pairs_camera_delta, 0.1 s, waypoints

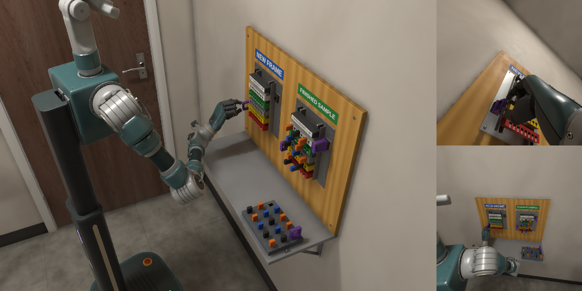R 84 -158 1595, 92 -27 29, -3 -78 -62, 10, tips 15 29 124, 16 64 125, 6 43 74, -10 40 65, -22 39 59. Base. Camera 1974, -3 -79 -62

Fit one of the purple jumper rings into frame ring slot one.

position x=+1 y=+0 z=+0 rotation rx=+0.0 ry=-0.1 rz=-0.6 grip=-1 thumb thumb_x=-1 thumb_y=+1 thumb_z=+0 index index_x=-1 index_y=-1 index_z=+0 middle middle_x=+0 middle_y=+0 middle_z=+1 ring ring_x=+0 ring_y=+0 ring_z=+1 little little_x=+0 little_y=+0 little_z=+1 | base forward=+1 left=+0 turn_left=+0.0
